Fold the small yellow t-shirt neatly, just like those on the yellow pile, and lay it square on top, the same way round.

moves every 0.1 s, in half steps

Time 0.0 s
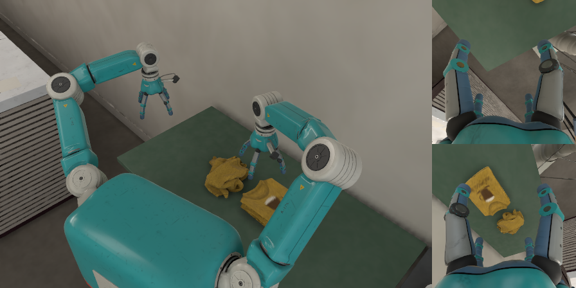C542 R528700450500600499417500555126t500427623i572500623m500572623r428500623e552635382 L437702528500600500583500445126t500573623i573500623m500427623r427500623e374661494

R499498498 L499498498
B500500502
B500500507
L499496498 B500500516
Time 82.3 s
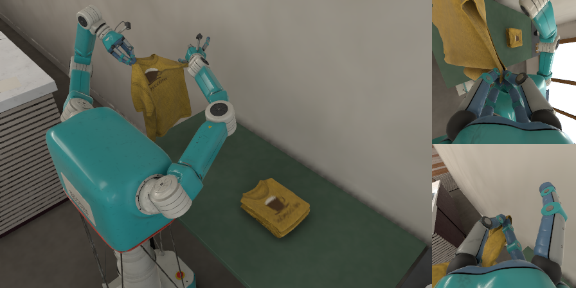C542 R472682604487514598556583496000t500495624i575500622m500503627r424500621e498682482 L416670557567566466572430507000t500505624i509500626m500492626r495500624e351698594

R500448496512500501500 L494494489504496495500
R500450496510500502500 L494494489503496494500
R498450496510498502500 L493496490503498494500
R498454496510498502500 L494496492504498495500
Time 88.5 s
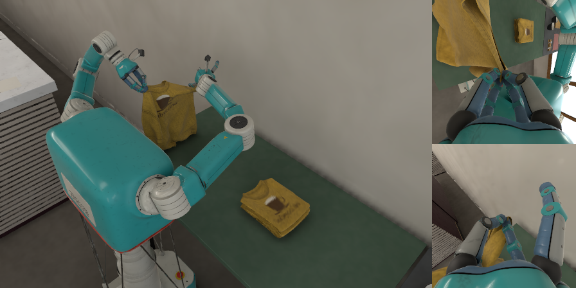C542 R482707591491531595560577480000t500495624i575500622m500503627r424500621e513689473 L427692542559574469579438504000t500505624i509500626m500492626r495500624e357701595

R536554474488502495500 L544532472500502509500
R538554473489502497500 L546536471500502509500
R541556474487502498500 L547540469501500511500
R543556475487500498500e518500482 L552542466501500511500
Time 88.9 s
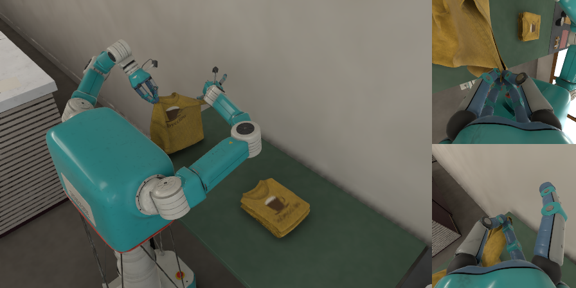C542 R491720585494540591562573472000t500495624i575500622m500503627r424500621e518692468 L437701536553579468583445503000t500505624i509500626m500492626r495500624e370701596

R544556472487500498500 L554544465501502511500
R546554471486500499500 L556546464502502512500
R546556471486500499500 L557546463502502512500
R547552473487500498500 L556548461502502512500
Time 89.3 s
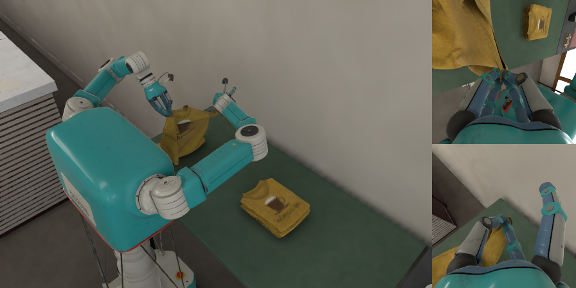C542 R501733579494550587563569465000t500495624i575500622m500503627r424500621e522692464 L450712528545583468588453501000t500505624i509500626m500493626r495500624e386703594

R542552473487500498500 L555552462502500512500
R541548474487500498500 L553552463503500510500
R537550476488500499500 L550554462503500510500
R535550477488500499500 L548554463504502512500
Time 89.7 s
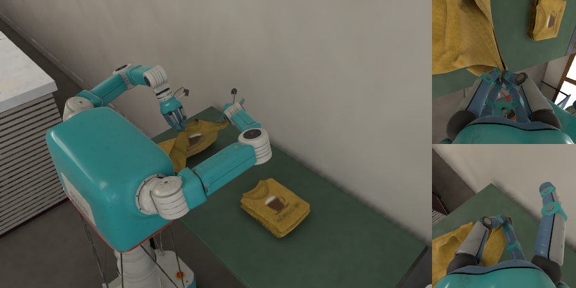C542 R509744574494557582563566459000t500495624i575500622m500503627r424500621e524694461 L460722521538587469591460500000t500505624i509500626m500493626r495500624e401707588

R534548478488500499500 L547556464504502512500
R532544479489500501500 L543556466506500511500
R530544480489498501500 L543556466505500509500
R530540480488498499500 L543556466503500510500
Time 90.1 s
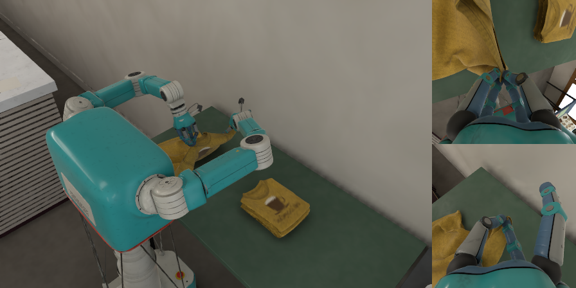C542 R517755569494564577563562454000t500495624i575500622m500503627r425500621e526699459 L470735514530591472595468497000t500505624i509500626m500493626r495500624e413711581

R527536479488500499500 L541556467503500510500
R525528482489500501500 L538552469505500509500
R525524482489500501500 L537550467504500507500
R522520482492500502500 L535548468505500504500
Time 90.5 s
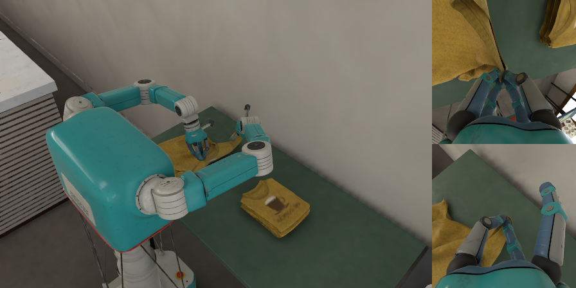C542 R524764565493571570563558448000t500495624i575500622m500503627r425500621e526704458 L480750506523594474597476496000t500505624i509500626m500493626r495500624e422715573

R520518483492500502500 L532548470505500504500
R521514484492498502500 L532546470504500503500
R517512484492498502500 L529544469504500503500
R517510484494498501500 L525542471504500503500
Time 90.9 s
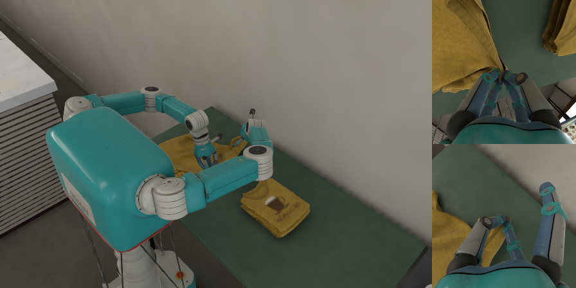C542 R528768561491575566563556446000t500495624i575500622m500503627r425500621e527707457 L487761500519595477598479495000t500505624i509500626m500493626r495500624e428719564

R517508484495500503500 L526538473503500501500
R516508483495500503500 L524536474503500501500
R514506484495498503500 L523532474504500503500
R517506484494498501500 L521528475
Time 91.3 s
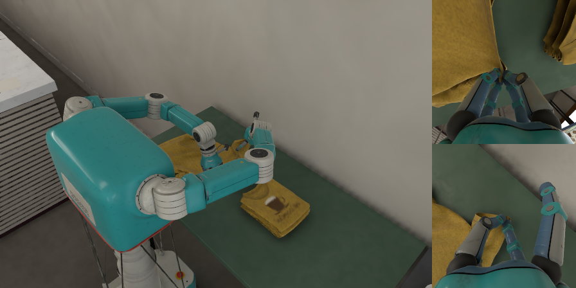C542 R532771558489577563562555444000t500495624i575500622m500503627r425500621e527709455 L493769494518596479598481495000t500505624i509500626m500493626r495500624e433722556

R516506483494500501500 L519526476
R514506484495500503500 L517522480
R514504484495500503500 L517518480503500501500
R512502485495500503500 L515516481
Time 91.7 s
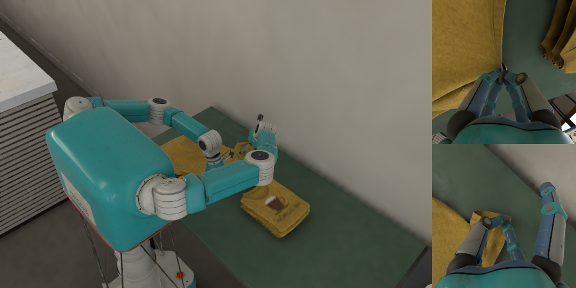C542 R536773554487579559562553442000t500495624i575500622m500503627r425500621e528711454 L497775490517596480598481495000t500505624i509500626m500493626r495500624e435724550

R510500485494498501500 L512514485
R510500488 L510510488
R506500490498500501500 L506506490
L503502494
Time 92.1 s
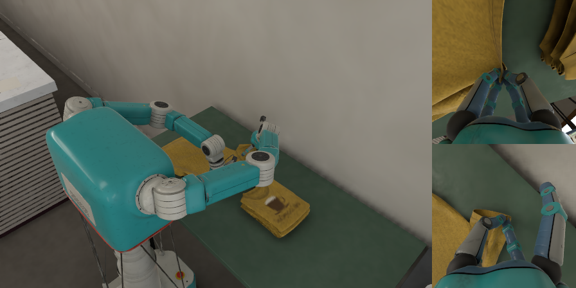C542 R538773552486581557562552441000t500495624i575500622m500503627r425500621e528711453 L500778487517597480598482494000t500505624i509500626m500493626r495500624e437724546

L501500497
hold
hold
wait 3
Lt500473480i461500465m500538466r534500469
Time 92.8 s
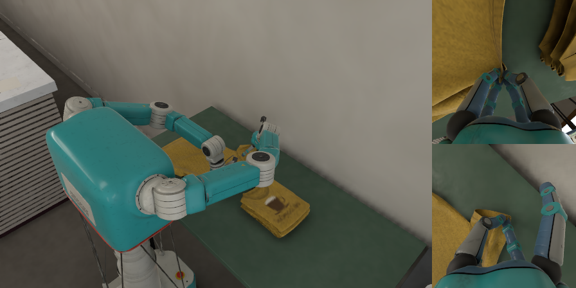C542 R538773552486581557561552441000t500495624i575500622m500503627r425500621e528711453 L500778487517596480598481495000t500505624i509500626m500493626r495500624e437724545

Lt500485489i474500479m500525480r521500482
Lt500507498i498500492m500501493r498500495
Lt500515500i512500497m500487497r484500499
Lt500515500i513500498m500485498r482500500
Lt500515500i514500500m500485499r482500501
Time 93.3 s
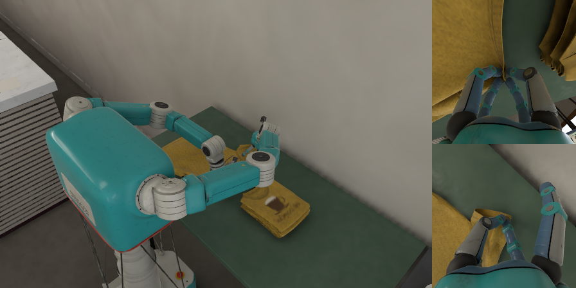C542 R538773552486581557561552441000t500495624i575500622m500503627r425500621e528711453 L500778487517597480598481495020t500517623i516500622m500484622r485500622e437724545

Lt500506500i506500501m500493501r492500501
Lt500501501m500499501r499500501
hold
Lt500499500i499500500m500501500r501500500
Lt500495498i493500498m500506498r506500498
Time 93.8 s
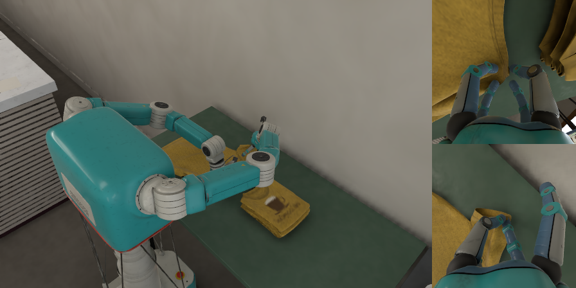C542 R538773552486581557561552441000t500495624i575500622m500503627r425500621e528711453 L500778487517597480598481495030t500522623i522500623m500478623r478500623e437724545

Lt500493497i490500496m500509496r509500496
Lt500496498i493500498m500506498r506500498
Lt500503501i504500501m500496501r497500501
L497494499t500505502
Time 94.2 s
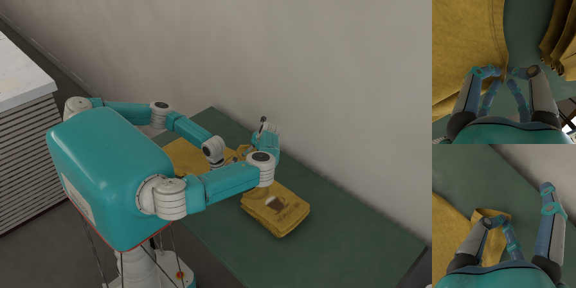C542 R538773552486581557561552441000t500495624i575500622m500503627r425500621e528711453 L500778487517597480598482495023t500519622i517500622m500482622r482500622e437724545

L496482502r495500502
L496472505i503500501
L496464505m500499501
L493458504
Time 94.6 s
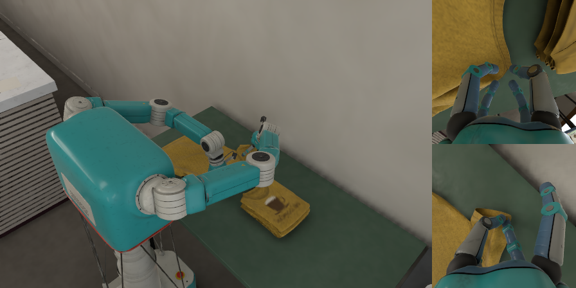C542 R538773552486581557561552441000t500495624i575500622m500503627r425500621e528711453 L499772488517597480598481495030t500522623i521500623m500478623r479500623e437722547

L493456504
L494458505
L494464505
L496472502
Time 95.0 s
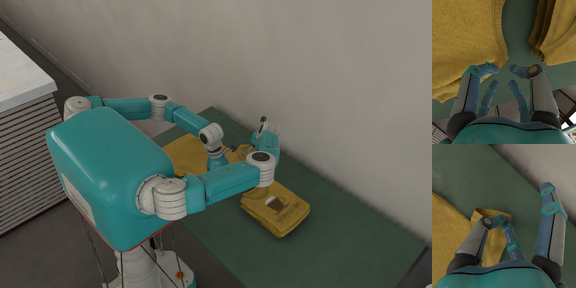C542 R538773552486581557561552441000t500495624i575500622m500503627r425500621e528711453 L498764489517596480598481495030t500522623i521500623m500478623r479500623e437718549

L497484499
hold
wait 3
L498498501
L496494505501498502500
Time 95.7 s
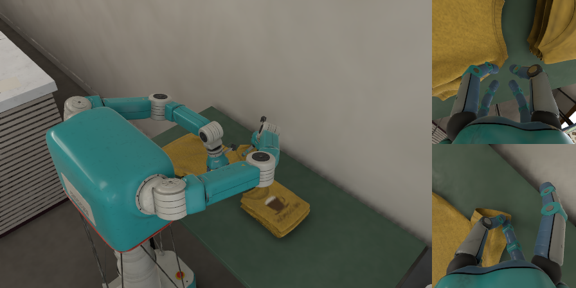C542 R538773552486581557561552441000t500495624i575500622m500503627r425500621e528711453 L498763489517597480598482495030t500522623i521500623m500478623r479500623e437717550

L494490510501496502500
L491486516501496502500
L487484523501494502500
L484478529501492502500
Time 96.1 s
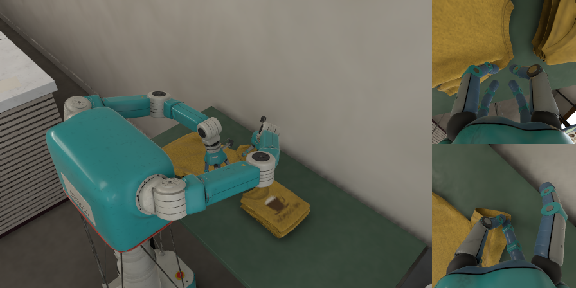C542 R538773552486581557561552441000t500495624i575500622m500503627r425500621e528711453 L496760494516597482599483499030t500522623i521500623m500478623r479500623e436716553

L480474535502490504500
L477472542502488504500
L475472547502486504500
L474470554503486505500
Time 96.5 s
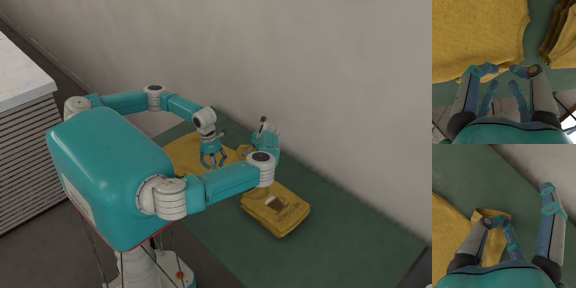C542 R538773552486581557561552441000t500495624i575500622m500503627r425500621e528711453 L491755504516598484599486508030t500522623i521500623m500478623r479500623e432714560

L474470559503484505500
L473474564503482505500
L473478569504482507500
L473484573504482507500
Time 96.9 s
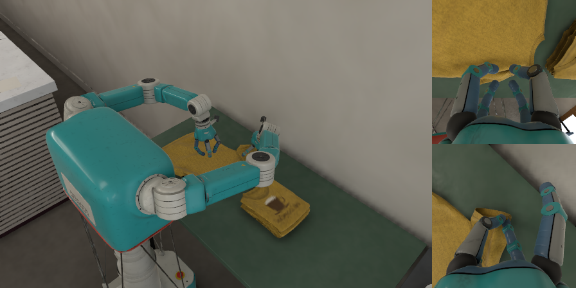C542 R538774552486581557561552441000t500495624i575500622m500503627r425500621e528711453 L485750519513599489597490521030t500522623i521500623m500478623r479500623e426711570

L475490577503482505500
L476496578503482505500
L475498581504482507500
L478498582504482507500
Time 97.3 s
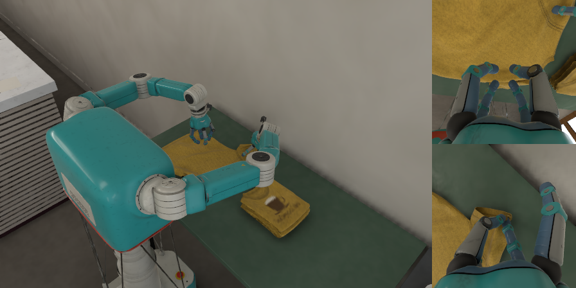C542 R538774552486581557561552441000t500495624i575500622m500503627r425500621e528711453 L480749536510599492594493534030t500522623i521500623m500478623r479500623e417710578

L479498584503482505500
L479500585503482505500
L481502584503482505500
L484502581503484505500
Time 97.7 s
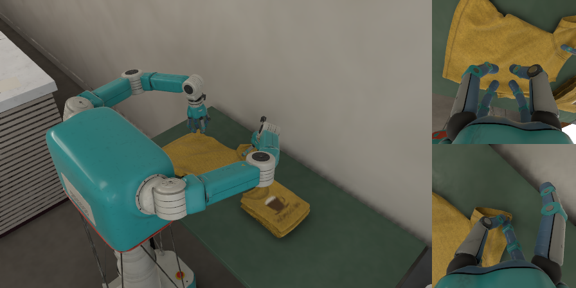C542 R538773552486581557561552441000t500495624i575500622m500503627r425500621e528711453 L476750553507600495589496545030t500522623i521500623m500478623r479500623e407709585

L486502577503484505500
L487504575503484505500
L488506572505484504500
L490506566505486504500
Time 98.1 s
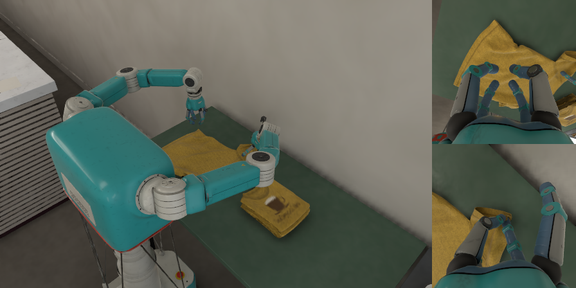C542 R538773552486581557561552441000t500495624i575500622m500503627r425500621e528711453 L473752572503600498582499557030t500522623i521500623m500478623r479500623e402709588

L493506560502488504500
L495506555502490504500
L494504548502492504500
L495502539503492501500
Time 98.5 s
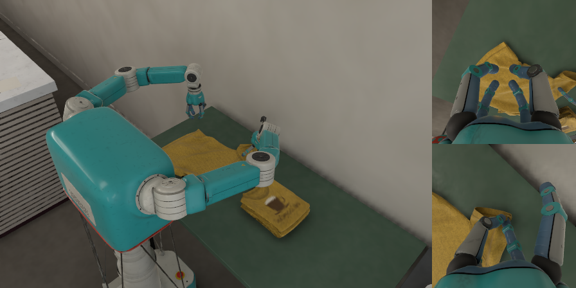C542 R538773552486581557561552441000t500495624i575500622m500503627r425500621e528711453 L472753584500600499578500563030t500522623i521500623m500478623r479500623e400708589

L496502531503494501500
L497502524501496502500
L499502516501496502500
hold
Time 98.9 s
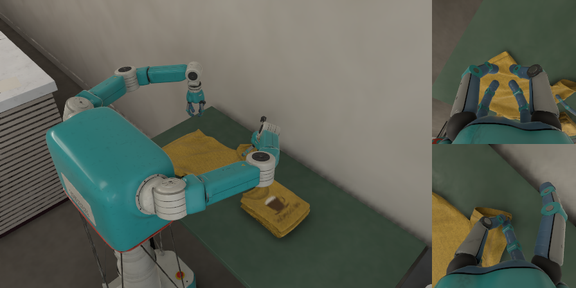C542 R538773552486581557561552441000t500495624i575500622m500503627r425500621e528711453 L472755589499600500576501566030t500522623i521500623m500478623r479500623e400708589

L498496501
hold
hold
Li501500500r499500500
L499498498t500507502i511500503m500493502r489500503
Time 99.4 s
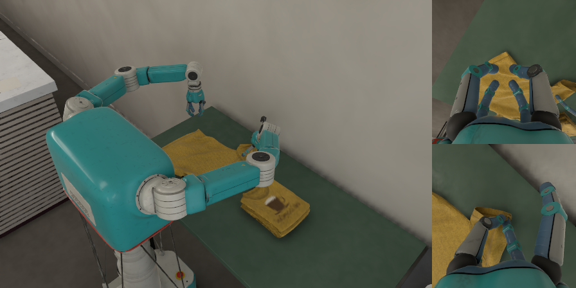C542 R538773552486581557561552441000t500495624i575500622m500503627r425500621e528711453 L472754589499600500576500566030t500522623i521500623m500478623r479500623e400708589

Lt500524505i534500504m500476505r466500504
Lt500537503i556500496m500460502r444500496
Lt500540498i555500488m500457498r444500489
Lt500527496i538500486m500470495r462500487
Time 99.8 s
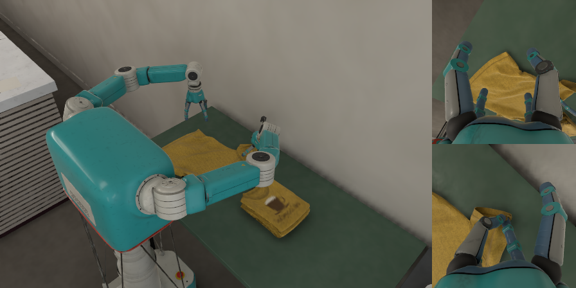C542 R538773552486581557561552441000t500495624i575500622m500503627r425500621e528711453 L472754589499600500576500566112t500562626i577500621m500437627r422500621e400708589

Lt500517496i520500490r481500490
Li512500492r491500493
Li508500494r494500495
Lt500495500i506500495m500503500r491500493
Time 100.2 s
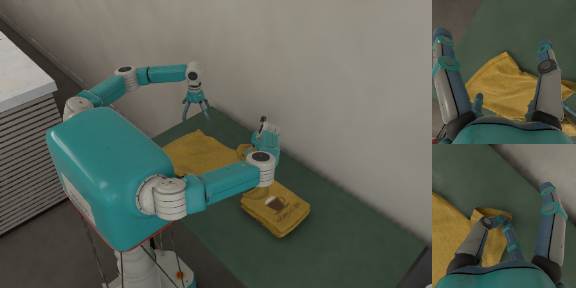C542 R538773552486581557561552441000t500495624i575500622m500503627r425500621e528711453 L472754589499600500576500566126t500574623i593500611m500428623r411500615e400708589

L499498498t500487500m500512500
L499500498
L499502498t500490499m500510499
L499504498t500493499m500510499
